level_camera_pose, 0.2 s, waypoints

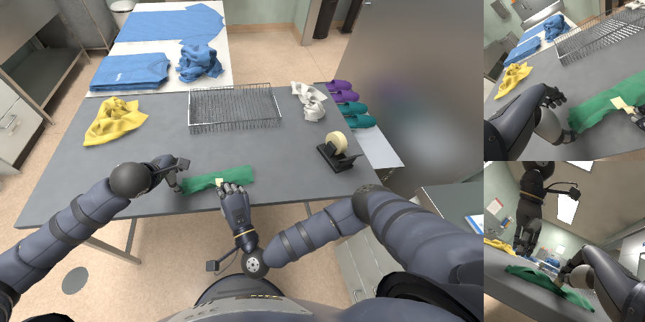R -67 548 287, -40 44 80, -9 -89 45, 0, tips 12 43 125, 19 49 125, 3 50 127, -12 47 122, -27 49 109. L -192 540 320, 20 98 5, 24 0 -97, 62, tips 15 -8 124, 21 -85 125, 4 -85 125, -13 -86 122, -27 -85 110. Base. Head -6 54. Camera 1437, 0 81 58, 100 0 0
R483637322460544580491411545000t500500500i500500500m500500500r500500500l500500500 L452635330520598505524500403062t500500500i500500500m500500500r500500500l500500500 B500500500 E500500

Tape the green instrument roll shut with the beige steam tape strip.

Rt506524491i500488495m502491495r500501500 Lm500499500l500500499 E499500
